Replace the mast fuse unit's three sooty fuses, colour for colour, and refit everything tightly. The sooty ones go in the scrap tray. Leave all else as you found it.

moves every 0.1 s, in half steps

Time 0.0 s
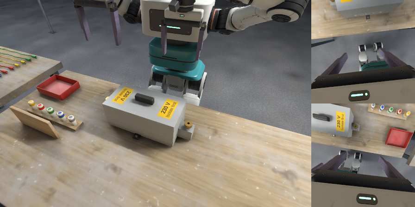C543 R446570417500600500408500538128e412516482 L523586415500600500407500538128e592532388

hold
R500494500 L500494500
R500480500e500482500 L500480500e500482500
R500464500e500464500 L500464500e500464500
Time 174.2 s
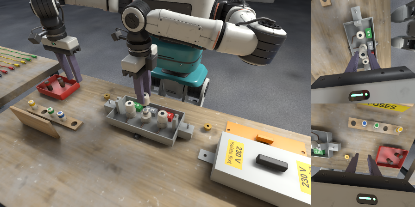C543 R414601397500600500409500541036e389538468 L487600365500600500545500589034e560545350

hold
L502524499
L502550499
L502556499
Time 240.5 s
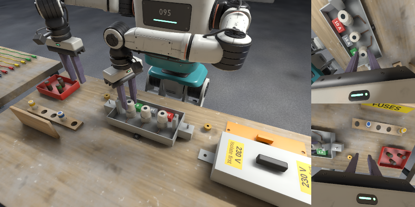C543 R419601395500600500409500541036e389538465 L472614371500600500426500433034e545551354

L500502500500604500500
L500502500500604500500
L500502500500604500500
L500502500500604500500
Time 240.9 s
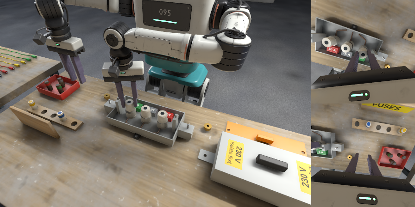C543 R419601395500600500409500541036e389538465 L472614372500600500400500495034e545551354

L500502500500604500500
L500502500500606500500
L500502500500606500500
L498502501500604500500
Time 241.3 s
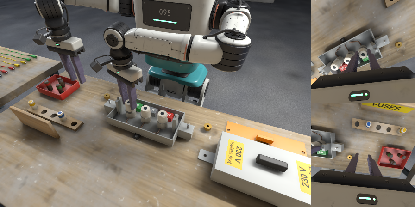C543 R419601395500600500409500541036e389538465 L472614371500600500426500568034e545551354

L498502501500604500500
L498502501500604500500
L498502501500598500510
L498502501500560500500
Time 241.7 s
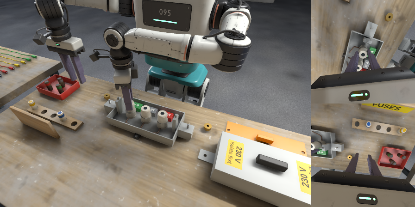C543 R419601395500600500409500541036e389538465 L472614371500600500504500600034e544551354

L498502501500522500500
hold
hold
hold
hold
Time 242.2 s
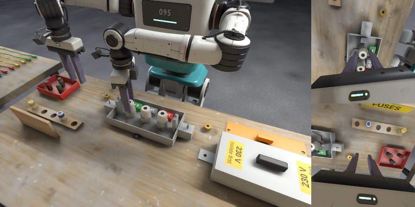C543 R419601395500600500409500541036e389538465 L472614372500600500513500599044e544551354

hold
L500498500500452500500
L500498500500406500500
L500498500500392500500
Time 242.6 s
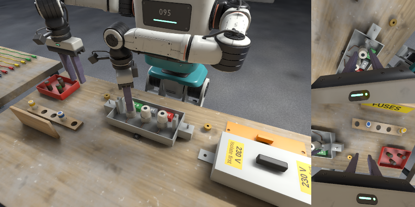C543 R419601395500600500409500541036e389538465 L472614372500600500479500598044e544551354

L500500500500390500500
L500500500500388500500
L500500500500390500500
L500500500500390500500
